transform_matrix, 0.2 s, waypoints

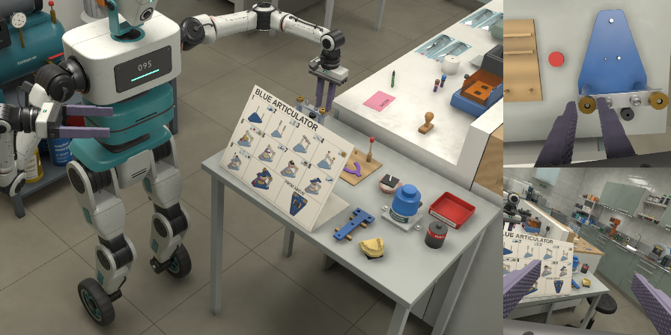R 341 -254 1247, 59 80 -7, 79 -57 23, 128. L 384 581 964, 0 0 -100, -99 -15 0, 29. Base. Camera 1530 -913 2218, -54 54 -64, 68 73 5
right matrix: -0.143 0.793 0.593 0.341 0.191 -0.565 0.802 -0.254 0.971 0.228 -0.070 1.247; gripper: 0.128
left matrix: 0.153 -0.988 -0.001 0.384 -0.988 -0.153 0.004 0.581 -0.004 0.000 -1.000 0.964; gripper: 0.029
base: 0.000 0.000 0.000

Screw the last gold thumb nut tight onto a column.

right matrix: -0.143 0.793 0.592 0.340 0.191 -0.565 0.803 -0.254 0.971 0.228 -0.070 1.247
left matrix: 0.837 -0.547 0.005 0.384 -0.547 -0.837 0.008 0.581 0.000 -0.010 -1.000 0.965
